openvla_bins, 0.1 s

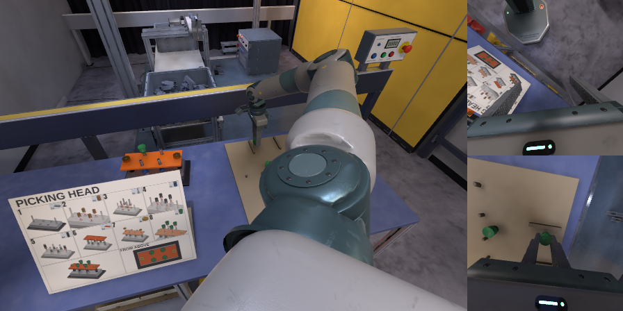R 111 -70 1033, 7 70 71, -24 -68 69, 27. L -467 263 239, 0 71 70, -46 62 -63, 128. Base. Head -62 45. Camera 722, 0 -71 -70

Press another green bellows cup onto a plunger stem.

118 123 117 128 121 121 0 128 128 128 128 128 128 255 128 128 128 128 128
